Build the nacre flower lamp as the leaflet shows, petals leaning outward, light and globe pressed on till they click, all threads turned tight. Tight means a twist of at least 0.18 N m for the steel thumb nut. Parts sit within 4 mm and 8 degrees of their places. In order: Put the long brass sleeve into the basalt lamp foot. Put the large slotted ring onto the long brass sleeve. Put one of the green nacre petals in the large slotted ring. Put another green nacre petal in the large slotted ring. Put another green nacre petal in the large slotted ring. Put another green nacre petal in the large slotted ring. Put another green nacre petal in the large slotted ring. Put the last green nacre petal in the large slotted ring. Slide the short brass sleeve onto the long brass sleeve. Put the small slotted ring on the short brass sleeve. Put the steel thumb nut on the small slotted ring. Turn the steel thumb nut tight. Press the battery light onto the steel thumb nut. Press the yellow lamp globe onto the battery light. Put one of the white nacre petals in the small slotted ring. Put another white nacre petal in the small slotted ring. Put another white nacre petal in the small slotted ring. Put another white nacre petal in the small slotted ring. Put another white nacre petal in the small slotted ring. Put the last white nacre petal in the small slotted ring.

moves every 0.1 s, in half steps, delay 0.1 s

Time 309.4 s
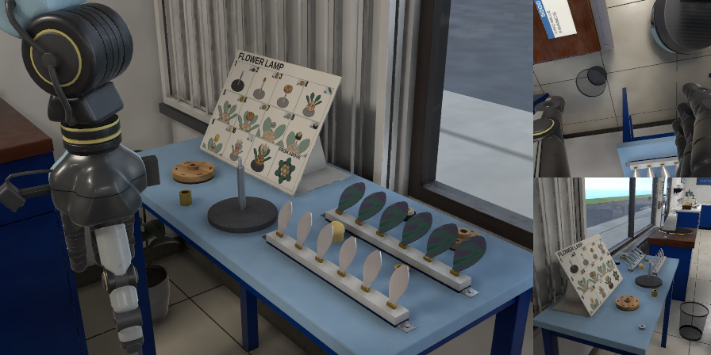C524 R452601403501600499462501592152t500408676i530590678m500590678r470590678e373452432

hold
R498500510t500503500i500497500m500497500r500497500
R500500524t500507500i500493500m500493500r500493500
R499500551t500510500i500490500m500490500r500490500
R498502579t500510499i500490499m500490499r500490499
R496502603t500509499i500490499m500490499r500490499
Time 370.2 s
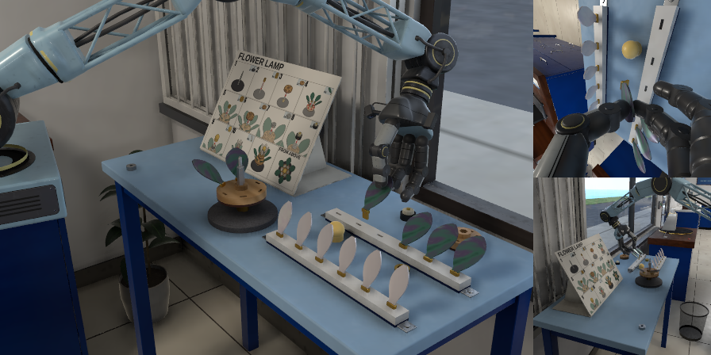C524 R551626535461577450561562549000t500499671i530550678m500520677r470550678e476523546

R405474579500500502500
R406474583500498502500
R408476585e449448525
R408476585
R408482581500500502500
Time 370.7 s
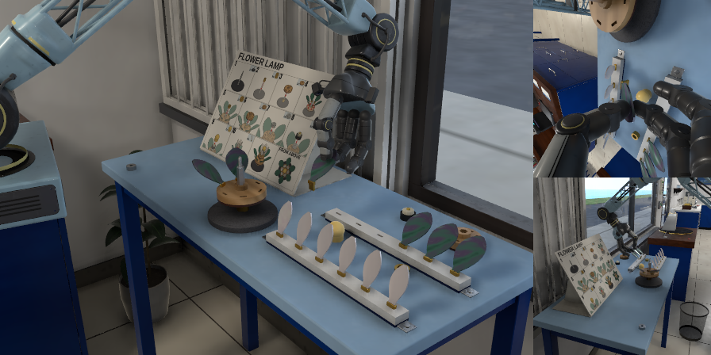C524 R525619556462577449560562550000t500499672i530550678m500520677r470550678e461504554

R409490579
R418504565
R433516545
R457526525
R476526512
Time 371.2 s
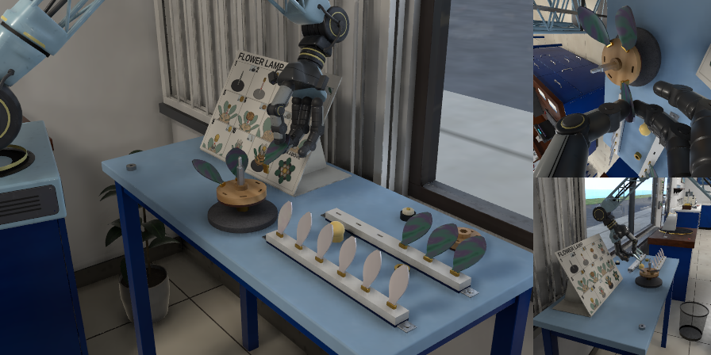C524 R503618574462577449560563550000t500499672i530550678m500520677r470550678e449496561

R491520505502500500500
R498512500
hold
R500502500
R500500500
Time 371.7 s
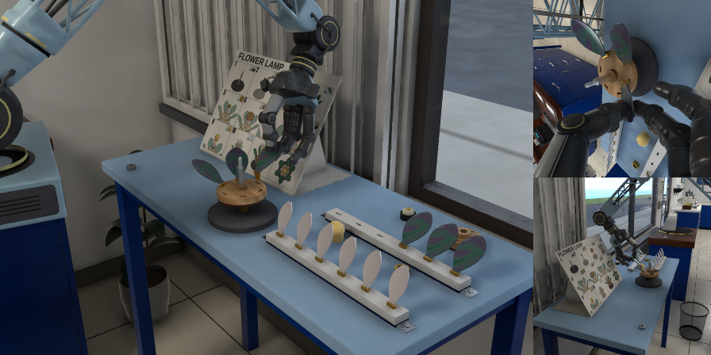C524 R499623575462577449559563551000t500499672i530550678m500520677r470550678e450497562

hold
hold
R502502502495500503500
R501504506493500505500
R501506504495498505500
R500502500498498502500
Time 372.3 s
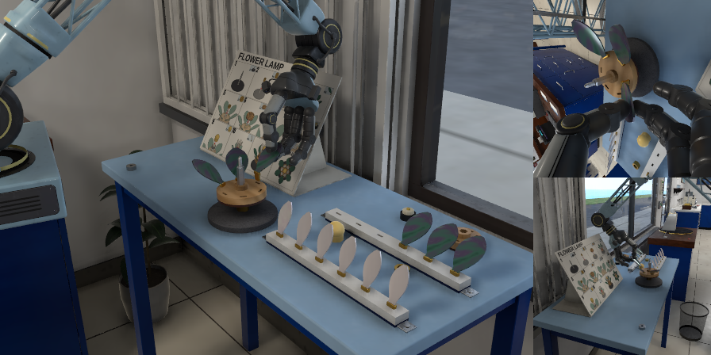C524 R500623576460575447558565549000t500499672i530550678m500520677r470550678e451499564

R500502498
R500506498
R501506496
R501504496
R502504498
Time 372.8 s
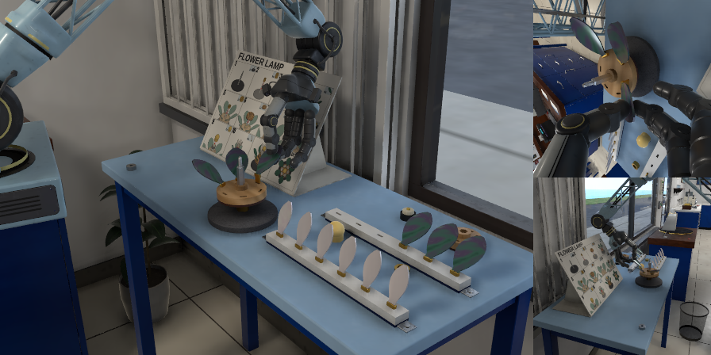C524 R500624575460574446557566549000t500499672i530550678m500520677r470550678e452500564

R502504498
R500506500
R496508501502500498500
R496512501
R498512500500500498500
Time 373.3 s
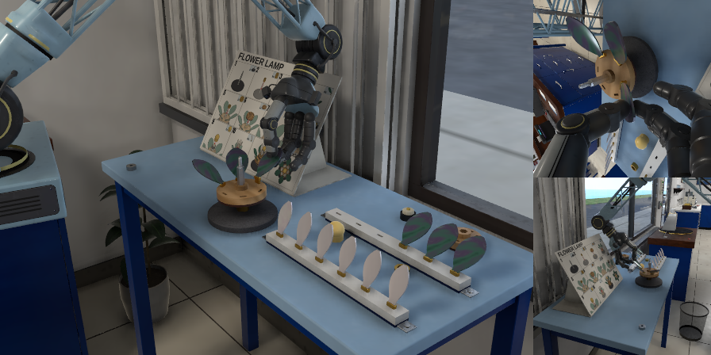C524 R500626576461575447558565549000t500500672i530550678m500520677r470550678e452500564

R500510498
hold
hold
hold
Rt500497502m500508500
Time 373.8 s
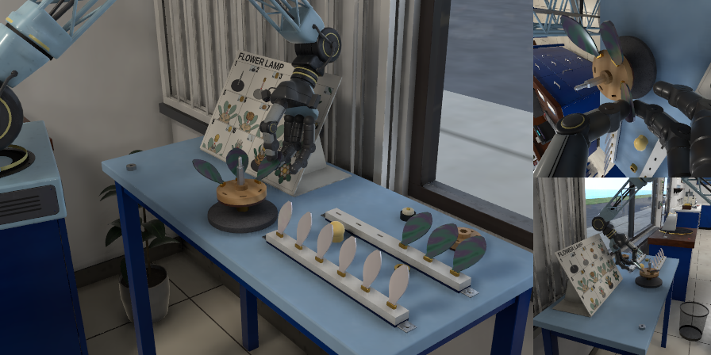C524 R500628575461575447558565549000t500499672i530550678m500520677r470550678e452501565

Rt500495503m500507499
Rt500494503m500506498
Rt500498501m500508499
Rt500500499m500511501
Rm500513502
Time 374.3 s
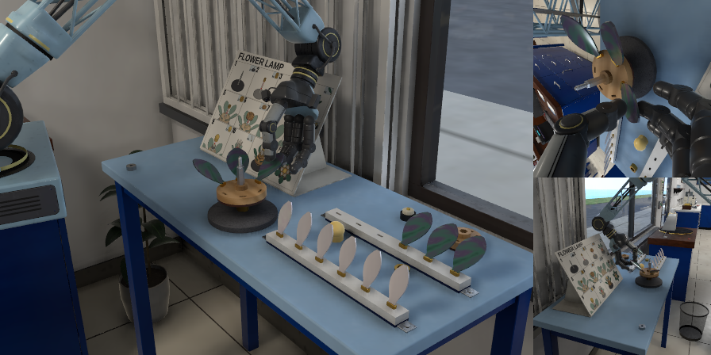C524 R500628575461575447558565549012t500495674i530550678m500530676r470550678e452501565

Rt500498500m500511502
hold
Rt500497500
Rt500497500m500501500
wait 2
R503494505
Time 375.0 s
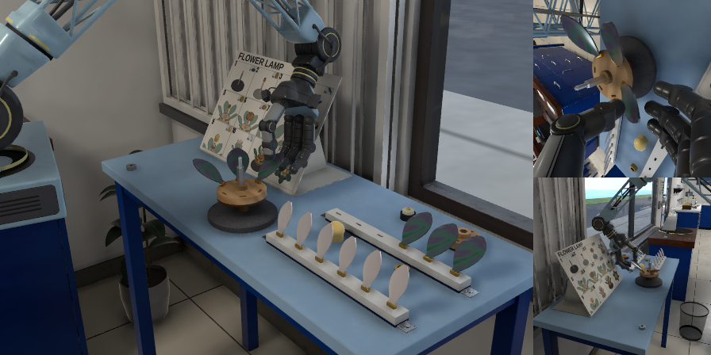C524 R500628575461575447558565549027t500492673i530550678m500543678r470550678e452501565

R509488508
R519478507
R530468501
R547464478
R562466450498498498500
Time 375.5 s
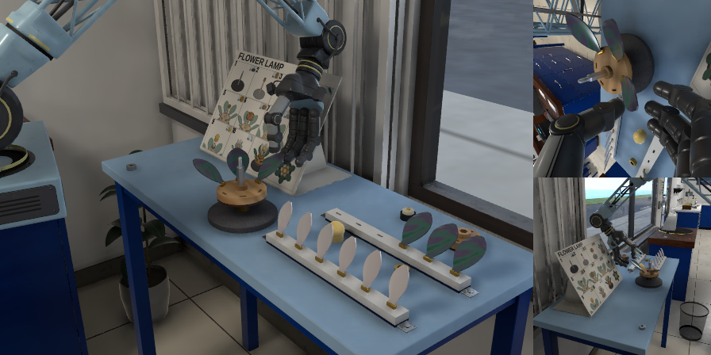C524 R504623577461575447558565549028t500492673i530550678m500543678r470550678e453501564

R574478426498496498500
R578488412496496497500
R585496407496496497500
R591500410496496497500
R596506415497494495500
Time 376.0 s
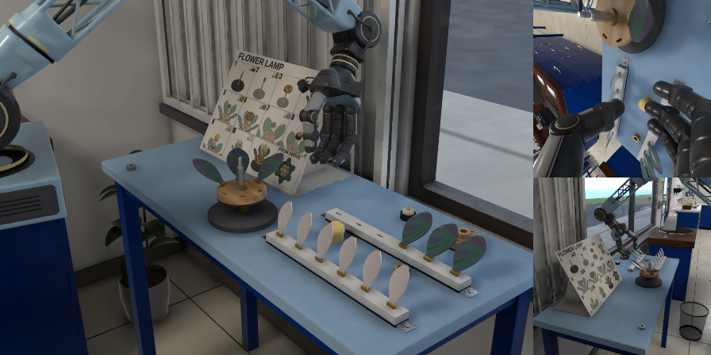C524 R524618557464575445558565550028t500492673i530550678m500543678r470550678e459504556

R601508422497494495500
R606512431496496497500
R608516440496494497500
R606526450497494495500
R601532459497494495500
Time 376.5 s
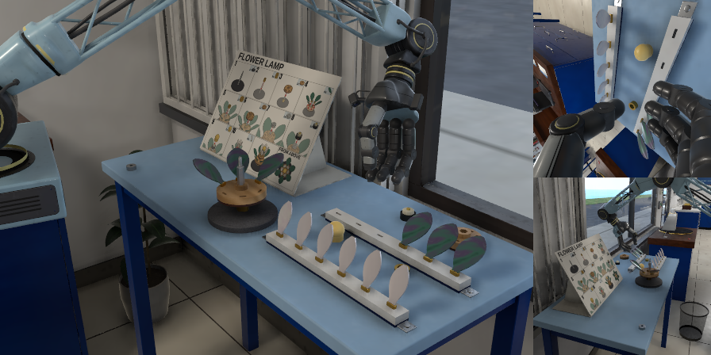C524 R552620537467574442557565550028t500492673i530550678m500543678r470550678e473520550

R587546465497494495500
R569562467
R540562470
R513556474498498498500
R494542479
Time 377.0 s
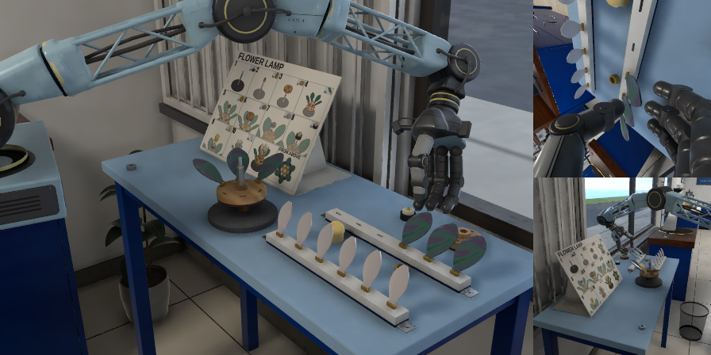C524 R573633526470574440557564551028t500492673i530550678m500543678r470550678e486546545

R487530483498498498500
R488520488
R491512492
R495506495
hold
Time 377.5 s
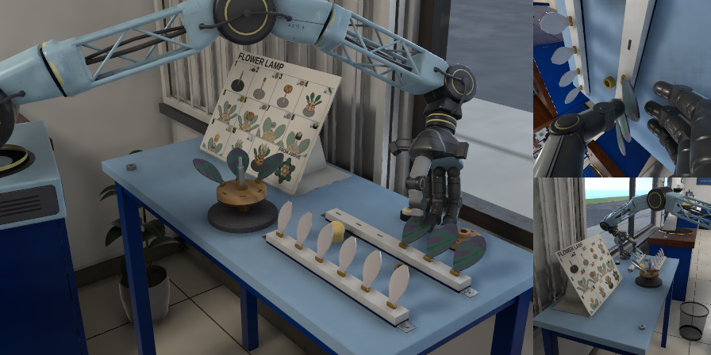C524 R571641522471574439558564550028t500492673i530550678m500543678r470550678e486545545

hold
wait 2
Rt500512493m500491501
Rm500488499
Rm500488499
Rm500488498
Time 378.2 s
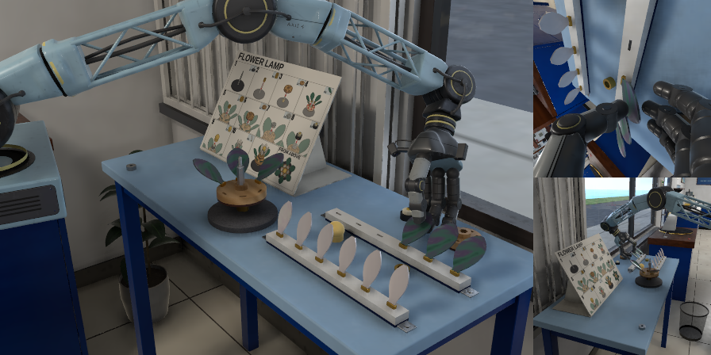C524 R570641522472574439558564551014t500499669i530550678m500536678r470550678e485545545

Rm500489499
Rm500490499
Rm500490499
Rt500500501m500489498
Rt500499502
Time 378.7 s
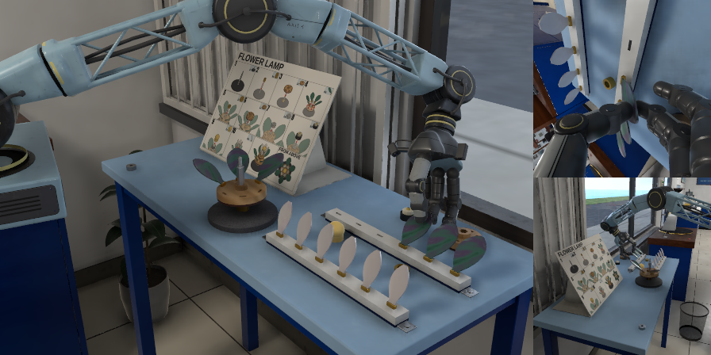C524 R570641522472574439558564551000t500503667i530550678m500523677r470550678e485545545

Rt500498503
Rt500499503
hold
Rt500503500
R500494500
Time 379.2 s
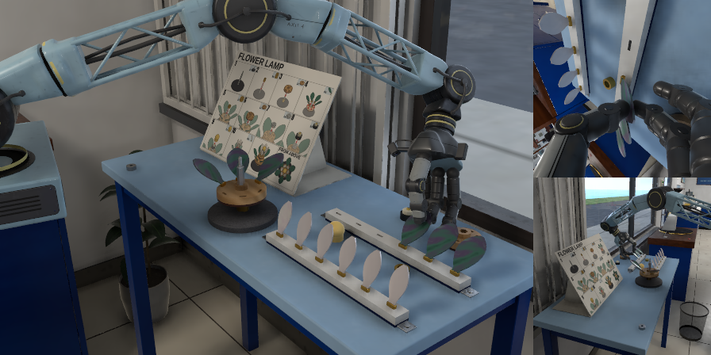C524 R570641522472574439558564551000t500499671i530550678m500520677r470550678e485545545

R500488500
R500476500
R498466500
R488458500500506500500
R473456501500514500500
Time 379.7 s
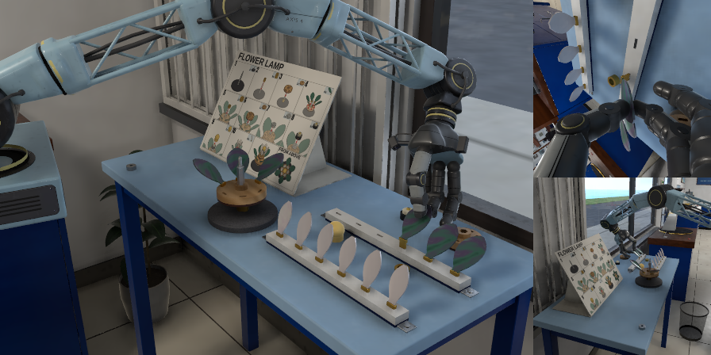C524 R570636522472574439558564551000t500499672i530550678m500520678r470550678e485542545

R450460509500526500500
R427466524500536500500
R411474543500542502500e478450496
R402480558500546502500e478450498
R399480563500548502500
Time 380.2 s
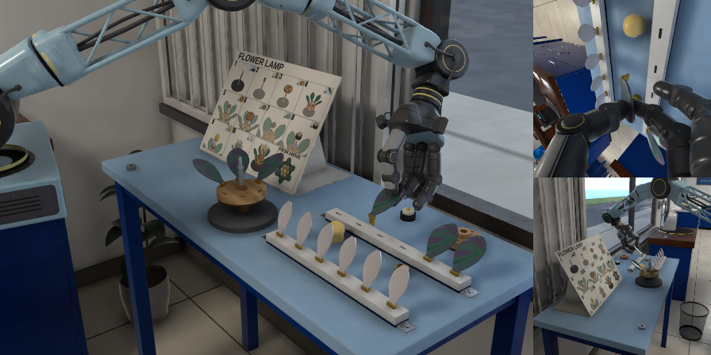C524 R554627527457574448569564534000t500499672i530550678m500520678r470550678e480529544

R397474563502550502500
R398470561502550502500
R399470557502550502500
R395472553500548502500
R397478545500546502500
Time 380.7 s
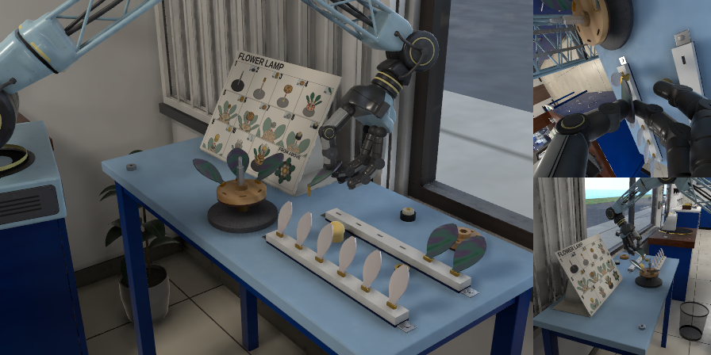C524 R526620544439574472577564501000t500499672i530550678m500520678r470550678e470511544

R409492531502538502500
R428510518502530502500
R454522508502518500500
R475524502502508500500
R490518498
